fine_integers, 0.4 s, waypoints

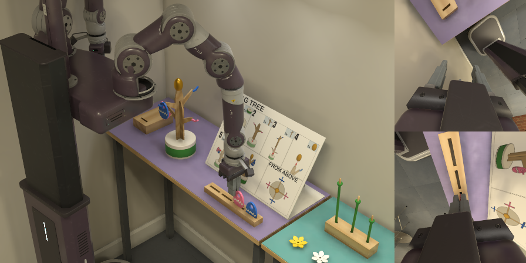R 289 -394 852, 1 0 -100, 99 -13 1, 5. L 275 240 1091, 1 0 -100, -76 -66 -1, 61. Base. Camera -990 -1382 2130, 62 56 -54, 67 -74 0
28862,-39366,85215,23562,20618,103,550,27521,24028,109071,-28517,13019,-43,6108,0,0,0

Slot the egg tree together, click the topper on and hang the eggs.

32741,-33095,90542,27168,15642,71,0,27501,24080,109067,-28528,13022,-58,6108,7,-7,1
